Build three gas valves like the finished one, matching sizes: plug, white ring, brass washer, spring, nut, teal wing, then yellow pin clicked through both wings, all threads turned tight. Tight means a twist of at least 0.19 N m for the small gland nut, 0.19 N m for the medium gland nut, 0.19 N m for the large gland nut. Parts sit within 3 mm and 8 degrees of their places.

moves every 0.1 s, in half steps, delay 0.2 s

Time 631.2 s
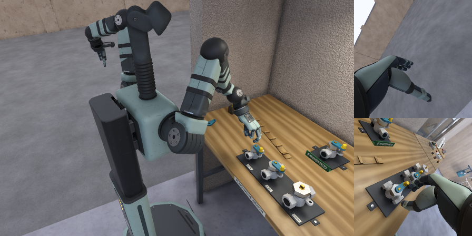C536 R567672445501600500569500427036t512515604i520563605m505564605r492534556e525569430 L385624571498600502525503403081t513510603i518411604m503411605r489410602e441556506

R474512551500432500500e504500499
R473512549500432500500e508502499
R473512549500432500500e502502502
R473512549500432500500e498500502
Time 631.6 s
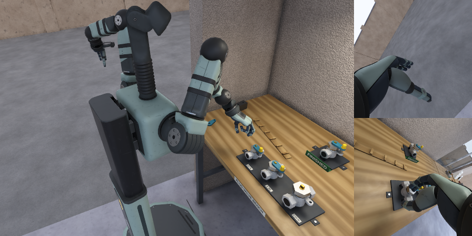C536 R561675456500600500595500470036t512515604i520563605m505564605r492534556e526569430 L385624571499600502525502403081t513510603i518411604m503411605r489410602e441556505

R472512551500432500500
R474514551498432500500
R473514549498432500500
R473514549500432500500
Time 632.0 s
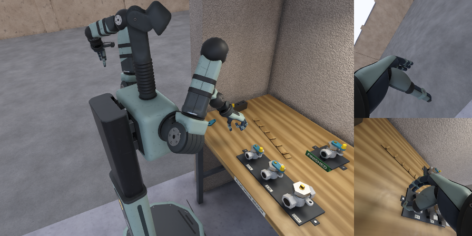C536 R555678467500600500598500520036t512515604i520563605m505564605r492534556e526569430 L385624571499600502525502403081t513510603i518411604m503411605r489410602e441556506

R473514549500432500500
R473516549498430500500
R473516549498430500500
R474516551498432500500
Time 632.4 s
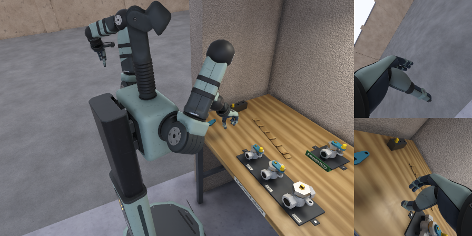C536 R549681480501600500572500570036t512515604i520563605m505564605r492534556e532571428 L385624571499600502525502403081t513510603i518411604m503411605r489410602e441556506

R473516549498432500500
R473516549500430502500
R473516549500430502500
R472516551500430500500
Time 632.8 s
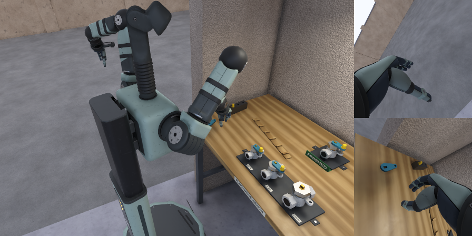C536 R544684490500600500535500594036t512515604i520563605m505564605r492534556e542577425 L385624571499600502525502403081t513510603i518411604m503411605r489410602e441556506

R472518551498430500500
R471518549498430500500
R473518549500430500500
R474520551500430500500
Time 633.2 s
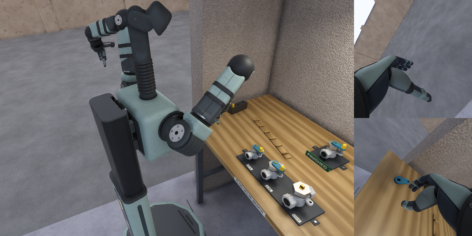C536 R537688502500600500479500598036t512515604i520563605m505564605r492534556e548586430 L385624571499600502525502403081t513510603i518411604m503411605r489410602e441556506

R475522548500434500500
R476522542500442500500
R481522531500456500500
R490524514500476500500
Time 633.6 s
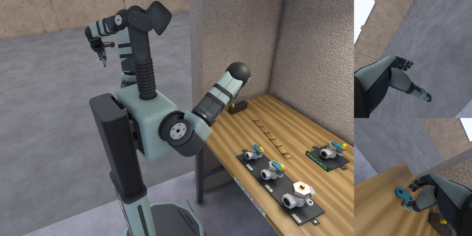C536 R532693512500600500437500578036t512515604i520563605m505564605r492534556e547596439 L385624571499600502525502403081t513510603i518411604m503411605r489410602e441556505

R496522503
hold
hold
hold
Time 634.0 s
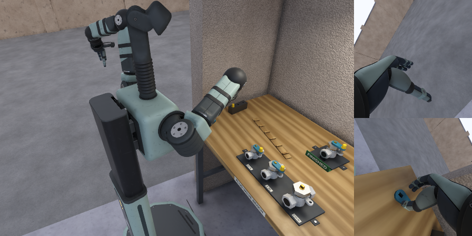C536 R531697514500600500432500574036t512515604i520563605m505564605r492534556e546602443 L385624571499600502525502403081t513510603i518411604m503411605r489410602e441556505

hold
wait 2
R501498494
hold
hold
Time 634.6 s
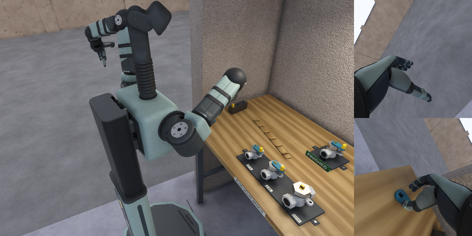C536 R531697514500600500432500574036t512515604i520563605m505564605r492534556e546601443 L385624571499600502525502403081t513510603i518411604m503411605r489410602e441556505

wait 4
R504506499
R507512503
R505518503
R502520500
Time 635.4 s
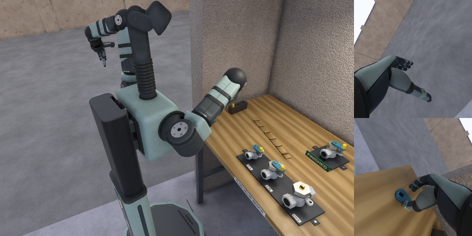C536 R532698514500600500433500574036t512515604i520563605m505564605r492534556e547603443 L385624571499600502525502403081t513510603i518411604m503411605r489410602e441556505

R500520498
R499518496t500502500i500499500m500499500
R499512496t500505500i500496500m500496500
R501510494i500496501
